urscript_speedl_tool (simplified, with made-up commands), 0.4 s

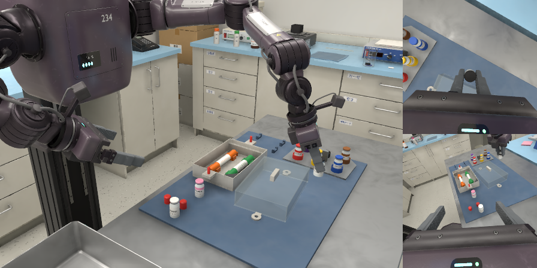R -163 348 670, 63 51 58, 62 11 -78, 110. L 297 454 785, 40 91 -8, -20 0 -98, 23. Base. Camera 1420, 0 43 90, 100 0 0

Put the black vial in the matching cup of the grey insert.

right: speedl(in_tool([0.000, -0.001, 0.001, 0.00, 0.00, 0.00]), a=5)
right: rq_move(0)
left: speedl(in_tool([0.051, -0.237, 0.024, 0.31, 0.01, -0.66]), a=5)
left: rq_move(211)
set_base([0.000, 0.000, 0.000])
